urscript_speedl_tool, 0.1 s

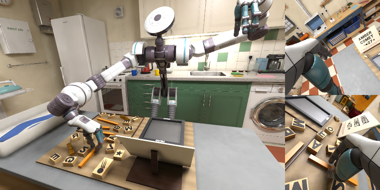R -255 428 540, 6 100 -1, 95 -6 -30, 15, tips 22 40 153, 30 76 155, 6 76 155. L 444 -59 646, 0 100 0, 31 0 95, 119, tips 21 14 152, 30 -130 154, 6 -130 154. Base. Camera 1288, -2 32 95, 100 5 0

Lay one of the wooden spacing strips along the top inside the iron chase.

speedl(in_tool([0.001, 0.002, 0.017, 0.00, 0.00, 0.00]), a=5) # right
rq_move(255) # right
set_thumb([0.001, 0.023, 0.000]) # right
set_index([0.000, -0.014, 0.000]) # right
set_middle([0.000, -0.012, 0.000]) # right
speedl(in_tool([0.000, 0.000, 0.000, 0.00, 0.00, 0.00]), a=5) # left
rq_move(0) # left
set_thumb([0.000, 0.000, 0.000]) # left
set_index([0.000, 0.000, 0.000]) # left
set_middle([0.000, 0.000, 0.000]) # left
set_base([0.000, 0.000, 0.00])
